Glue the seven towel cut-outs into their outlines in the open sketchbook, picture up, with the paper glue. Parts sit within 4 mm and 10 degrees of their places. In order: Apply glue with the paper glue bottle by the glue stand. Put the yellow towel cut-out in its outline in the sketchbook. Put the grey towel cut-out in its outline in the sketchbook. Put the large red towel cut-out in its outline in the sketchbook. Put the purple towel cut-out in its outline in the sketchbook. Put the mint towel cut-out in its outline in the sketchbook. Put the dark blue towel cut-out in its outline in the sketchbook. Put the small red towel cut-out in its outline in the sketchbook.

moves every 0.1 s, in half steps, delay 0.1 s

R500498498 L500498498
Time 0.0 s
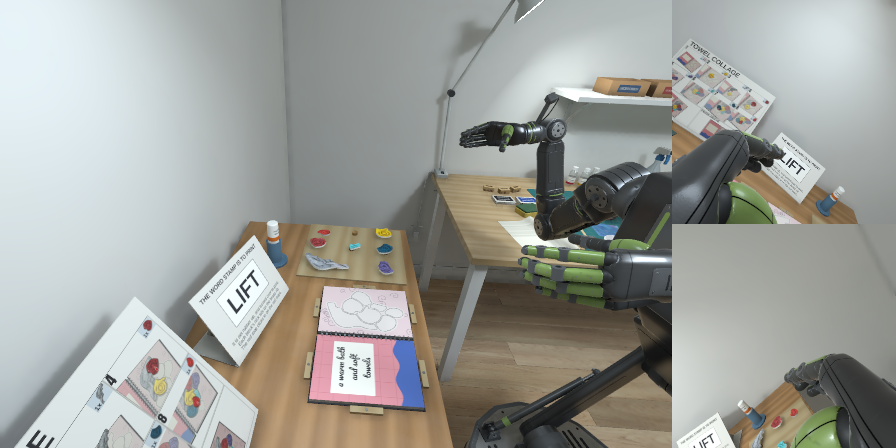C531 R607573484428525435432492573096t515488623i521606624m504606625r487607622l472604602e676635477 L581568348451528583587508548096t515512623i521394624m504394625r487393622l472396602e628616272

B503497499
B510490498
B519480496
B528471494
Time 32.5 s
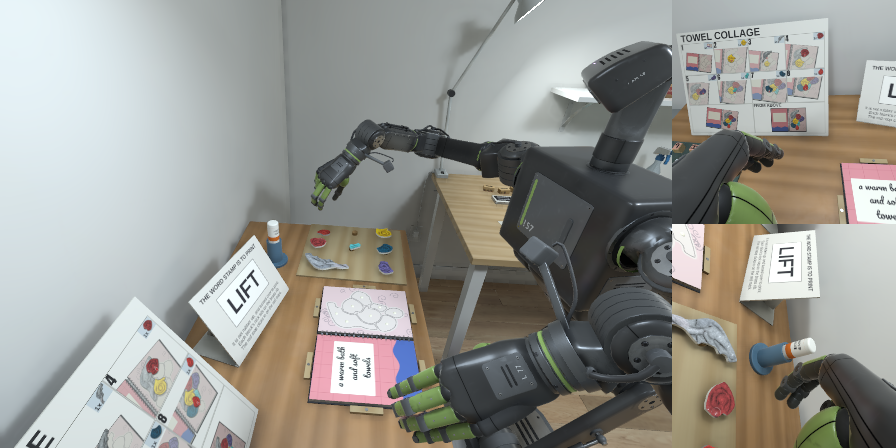C531 R504615472476594525429500429052t515513624i524580626m507580625r490540566l478540559e586586527 L536599316482588544593501537096t515512623i521394624m504394625r487393622l472396602e625599272

R598496513490516490500
R596496503492516492500
R590498497492514492500
R566498495494510494500
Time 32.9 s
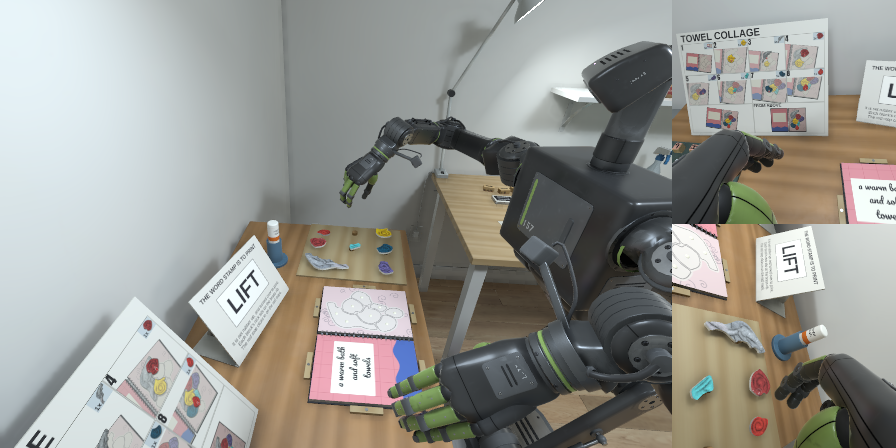C531 R523615473483596522422500437052t515513624i524580626m507580625r490540566l478540559e598582532 L536599316482588544593501537096t515512623i521394624m504394625r487393622l472396602e625599272

R540498494496506496500
R518498496
hold
hold
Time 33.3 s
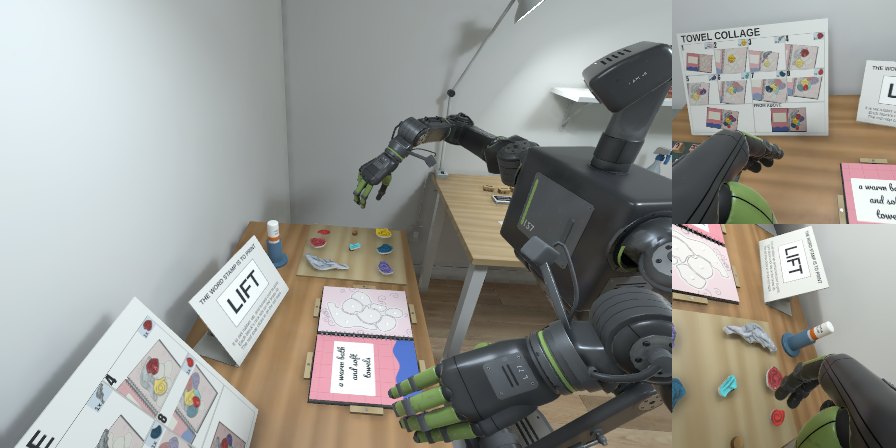C531 R531615472486597520420501440052t515513624i524580626m507580625r490540566l478540559e605578534 L536599316482588544593501537096t515512623i521394624m504394625r487393622l472396602e625599272

hold
hold
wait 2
R500498498
hold
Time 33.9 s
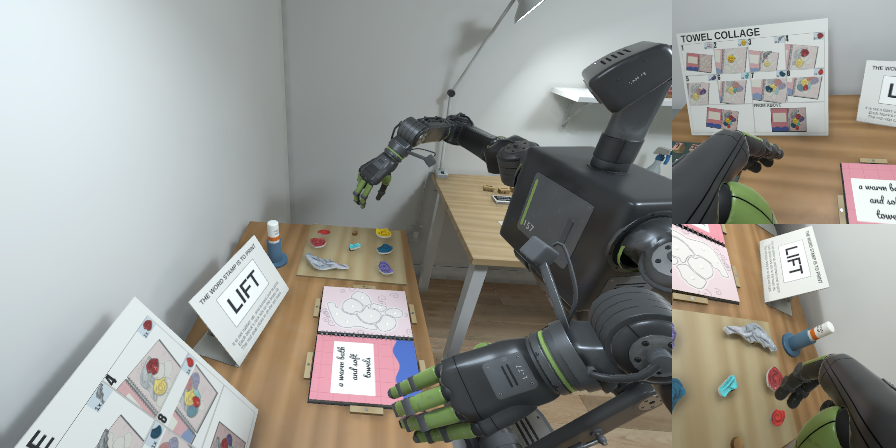C531 R530615472487597520420501440052t515513624i524580626m507580625r490540566l478540559e605578534 L536599316482588544593501537096t515512623i521394624m504394625r487393622l472396602e625599272

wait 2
Rt500499500i499501500m500499500
Rt500494501i498508501m499490497
Rt500485501i495516501m498471479
Rt500479499i494521499m499465460
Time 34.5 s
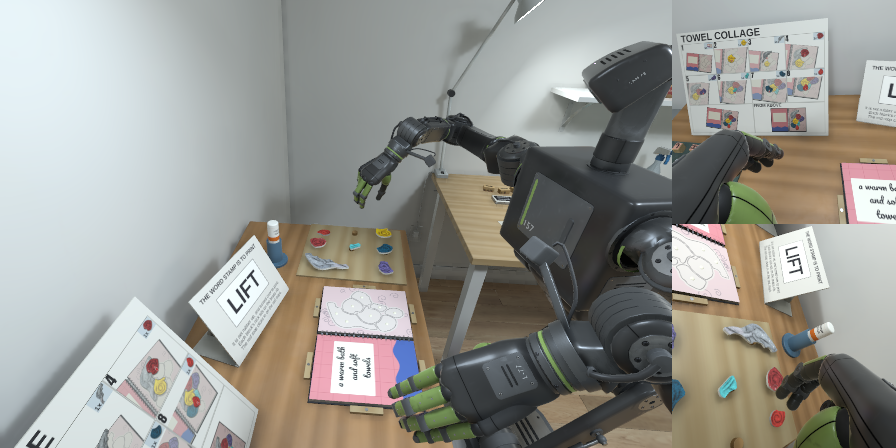C531 R530615472486597520420501440055t515510625i523585627m506575623r490540566l478540559e605579534 L536599316482588544593501537096t515512623i521394624m504394625r487393622l472396602e625599272

Rt500481498i494517497m501477460
Ri495509497m501490473
Rm501498486
hold
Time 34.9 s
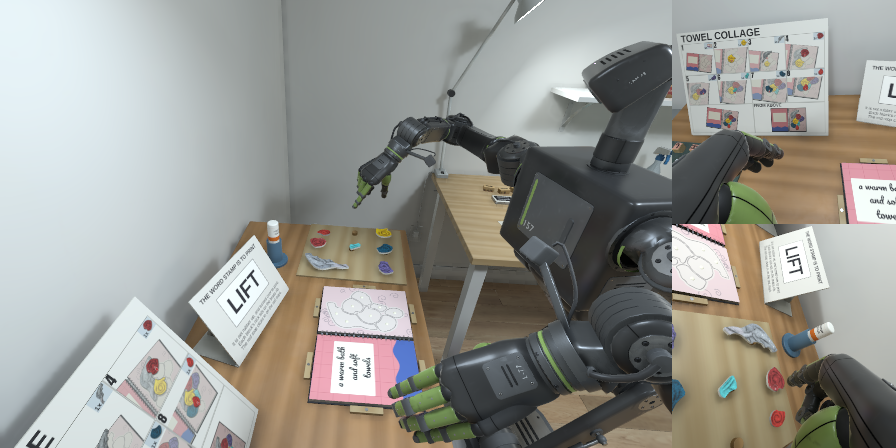C531 R530615472486597520420501440070t515489623i515604624m506543578r490540566l478540559e605579534 L536599316482588544593501537096t515512623i521394624m504394625r487393622l472396602e625599272

hold
hold
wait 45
R508510502500488502500t500506501i500497501
R514524506502472504500t500516501i500488501
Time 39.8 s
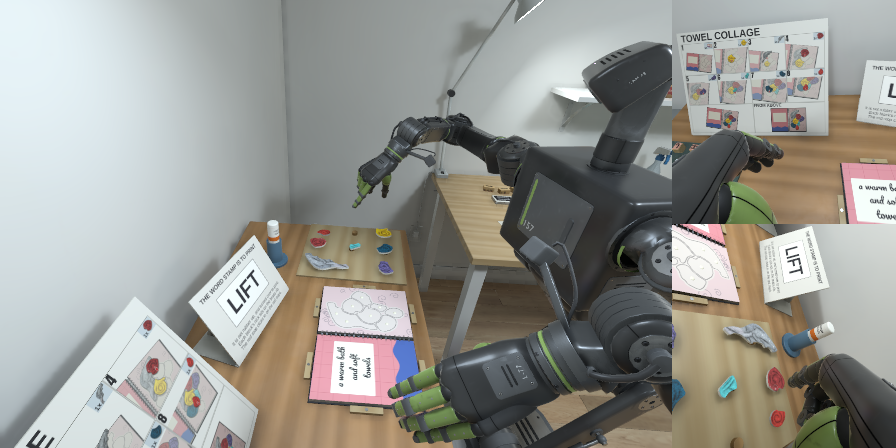C531 R530615472486597520421501439070t515488623i515604624m506543575r490540566l478540559e606578535 L536599316482588544593501537096t515512623i521394624m504394625r487393622l472396602e625599272

R526544510506452506500t500516498i500488501
R534558512508434510500t500513494i500489497
R536560512506430512500t500511487i500491489
R532556514504436512500t500503494i500491487e534484500
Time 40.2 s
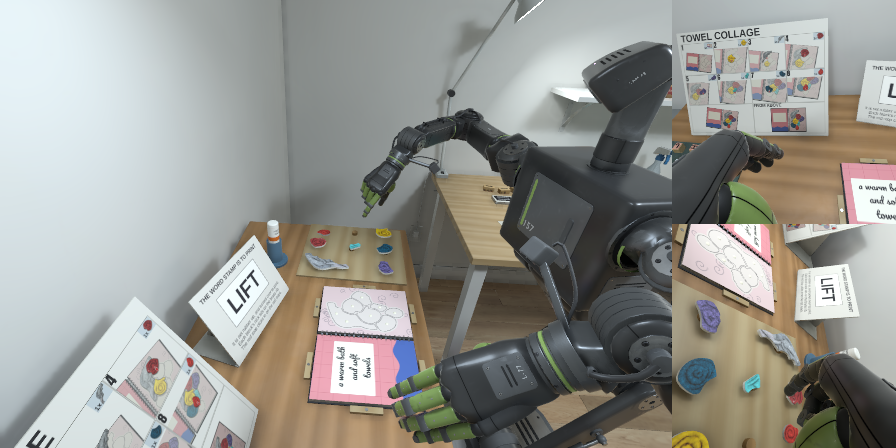C531 R536626474474595516451501413044t515507620i515589624m506543575r490540566l478540559e617572536 L536599316482588544593501537096t515512623i521394624m504394625r487393622l472396602e625599272

R528556514504438512500t500504493i500496492e520496500
R526558514502438512500t500503496i500499499e506506500
R528560512502440510500t500507495i500498502m500500498r500500499
R520546508500454508500t500501499i500499500m500500499r499500500
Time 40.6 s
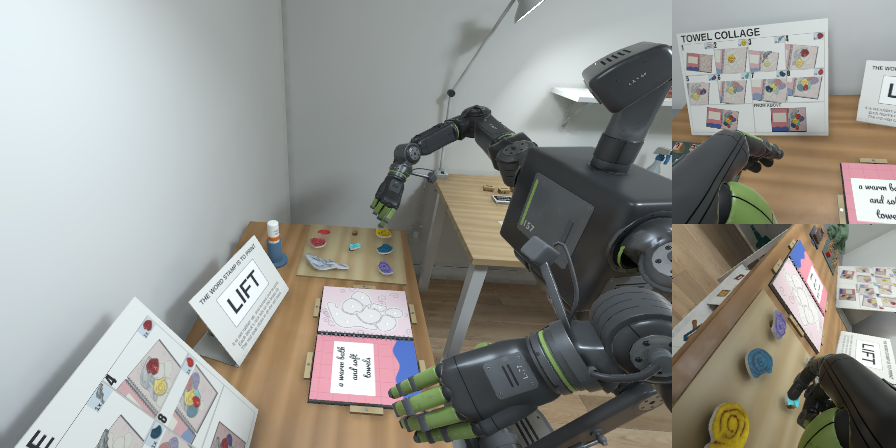C531 R541639476461592502495499400035t515513611i515582615m506543575r490540566l478540559e620572536 L536599316482588544593501537096t515512623i521394624m504394625r487393622l472396602e625598272

R512530504500476504500t500503500i500496499m500500499
R504512502500490502500t500506500i501492498m500500497r500501498l501500498
R502502500t501511498i502488497r500500497
Rt501508498i502491497m500500497l501500497
